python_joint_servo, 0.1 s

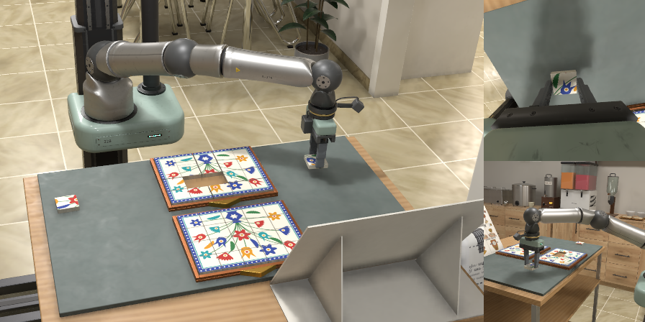R joints -19 66 63 44 -55 91 -25, 582 435 58, 0 0 -100, 99 -12 0, 48. Torso joints 361. Base. Camera 2056 -270 1069, -80 27 -54, 30 95 5
arm.servo_j([-0.337, 1.143, 1.106, 0.763, -0.952, 1.586, -0.445])
arm.gripper.move(0.048)
torso.move(0.361)
base.move(0.000, 0.000, 0.000)

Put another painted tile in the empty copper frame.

arm.servo_j([-0.183, 1.053, 1.101, 0.982, -0.891, 1.517, -0.201])
arm.gripper.move(0.038)
